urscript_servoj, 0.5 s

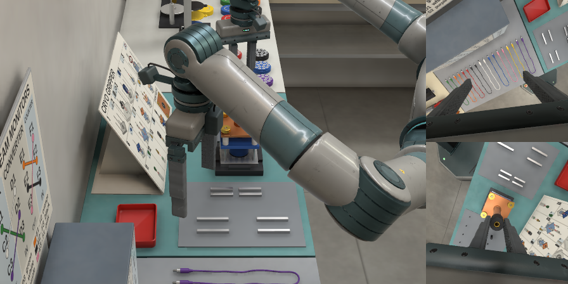R joints 109 25 -88 99 -71 97 -52, 569 -80 1048, -1 0 -100, 80 60 -1, 32. L joints 162 64 -134 87 -65 116 -163, 452 560 1212, 0 0 -100, 0 -100 0, 128. Torso joints 608. Base. Camera 105 1450 1979, 27 -77 -58, -94 -34 1
servoj([1.9067, 0.4448, -1.5412, 1.7220, -1.2410, 1.6952, -0.9099]) # right
rq_move(191) # right
servoj([2.8344, 1.1233, -2.3348, 1.5122, -1.1271, 2.0192, -2.8487]) # left
rq_move(0) # left
set_torso([0.608])
set_base([0.000, 0.000, 0.0000])

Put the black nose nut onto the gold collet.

servoj([1.8850, 0.4484, -1.5499, 1.7365, -1.2620, 1.6779, -0.9041]) # right
rq_move(216) # right
servoj([2.8322, 1.1218, -2.3350, 1.5107, -1.1268, 2.0180, -2.8495]) # left
set_base([0.000, 0.000, 0.0003])
